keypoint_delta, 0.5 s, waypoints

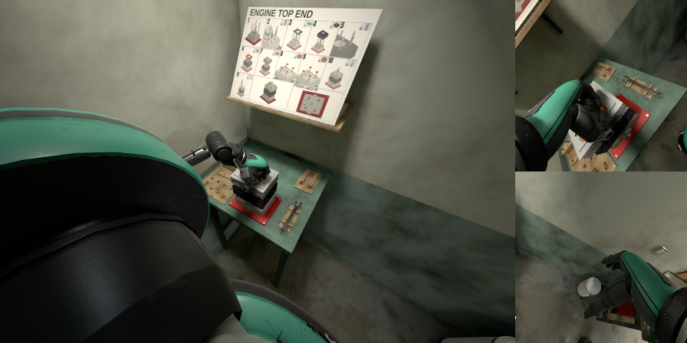R 577 148 -108, 0 100 0, 68 0 73, 96, tips 15 -12 123, 21 106 124, 4 106 125, -13 107 122, -28 104 102. L -5 458 398, 0 100 0, -83 0 -56, 2, tips 18 -34 106, 18 -58 108, 6 -44 74, -10 -40 65, -21 -39 59. Base. Head 43 45. Camera 641, 0 71 70, 100 1 0

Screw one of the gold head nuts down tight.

R500500500 L503501500501499511499499491t500495497i501507497m500500497r500500498l500499497
